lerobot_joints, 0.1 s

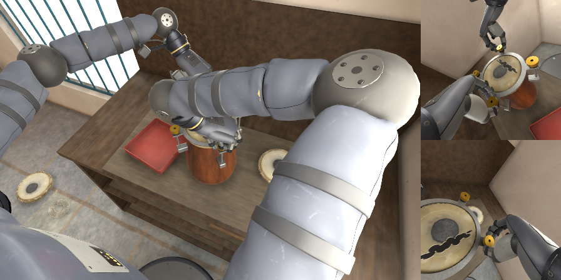R joints 114 11 -115 109 88 -96 149, 466 -65 293, 0 0 -100, 54 -84 0, 19, tips 16 31 124, 24 66 126, 6 64 125, -10 40 63, -21 39 57. L joints 89 24 -89 58 123 -77 -71, 610 82 294, 0 1 -100, 21 98 1, 20, tips 15 -30 124, 24 -64 125, 6 -66 125, -10 -40 65, -21 -39 58. Torso joints 750. Base. Camera 143 -209 789, 53 29 -80, 43 -90 -4
{"right_j1.pos": 113.9, "right_j2.pos": 10.6, "right_j3.pos": -114.7, "right_j4.pos": 108.7, "right_j5.pos": 88.2, "right_j6.pos": -96.4, "right_j7.pos": 149.4, "right_grip.pos": 20, "right_thumb_x.pos": 15.9, "right_thumb_y.pos": 31.1, "right_thumb_z.pos": 124.2, "right_index_x.pos": 23.7, "right_index_y.pos": 66.5, "right_index_z.pos": 125.5, "right_middle_x.pos": 5.6, "right_middle_y.pos": 63.8, "right_middle_z.pos": 125.1, "right_ring_x.pos": -9.8, "right_ring_y.pos": 40.1, "right_ring_z.pos": 63.1, "right_little_x.pos": -20.9, "right_little_y.pos": 39.4, "right_little_z.pos": 57.1, "left_j1.pos": 89.4, "left_j2.pos": 23.7, "left_j3.pos": -88.7, "left_j4.pos": 58.3, "left_j5.pos": 123.4, "left_j6.pos": -77.5, "left_j7.pos": -71.1, "left_grip.pos": 21, "left_thumb_x.pos": 14.9, "left_thumb_y.pos": -30.0, "left_thumb_z.pos": 124.2, "left_index_x.pos": 23.8, "left_index_y.pos": -63.5, "left_index_z.pos": 125.0, "left_middle_x.pos": 6.0, "left_middle_y.pos": -65.8, "left_middle_z.pos": 125.5, "left_ring_x.pos": -9.8, "left_ring_y.pos": -40.0, "left_ring_z.pos": 64.6, "left_little_x.pos": -21.3, "left_little_y.pos": -39.0, "left_little_z.pos": 58.2, "t1.pos": 749.6, "forward.pos": 0.0, "left.pos": 0.0, "turn_left.pos": 0.0}

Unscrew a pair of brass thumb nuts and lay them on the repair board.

{"right_j1.pos": 115.9, "right_j2.pos": 16.2, "right_j3.pos": -116.1, "right_j4.pos": 117.7, "right_j5.pos": 76.2, "right_j6.pos": -87.2, "right_j7.pos": 132.9, "right_grip.pos": 4, "right_thumb_x.pos": 16.8, "right_thumb_y.pos": 46.5, "right_thumb_z.pos": 119.5, "right_index_x.pos": 22.7, "right_index_y.pos": 56.6, "right_index_z.pos": 122.4, "right_middle_x.pos": 5.5, "right_middle_y.pos": 56.4, "right_middle_z.pos": 122.4, "right_ring_x.pos": -9.8, "right_ring_y.pos": 40.1, "right_ring_z.pos": 60.1, "right_little_x.pos": -20.0, "right_little_y.pos": 39.4, "right_little_z.pos": 54.9, "left_j1.pos": 91.7, "left_j2.pos": 31.5, "left_j3.pos": -92.9, "left_j4.pos": 74.2, "left_j5.pos": 115.6, "left_j6.pos": -59.5, "left_j7.pos": -41.8, "left_grip.pos": 5, "left_thumb_x.pos": 16.7, "left_thumb_y.pos": -43.7, "left_thumb_z.pos": 120.8, "left_index_x.pos": 22.8, "left_index_y.pos": -56.5, "left_index_z.pos": 123.0, "left_middle_x.pos": 6.0, "left_middle_y.pos": -57.8, "left_middle_z.pos": 122.5, "left_ring_x.pos": -9.8, "left_ring_y.pos": -40.0, "left_ring_z.pos": 61.6, "left_little_x.pos": -20.3, "left_little_y.pos": -40.0, "left_little_z.pos": 55.2, "t1.pos": 749.5, "forward.pos": 0.0, "left.pos": 0.0, "turn_left.pos": 0.0}
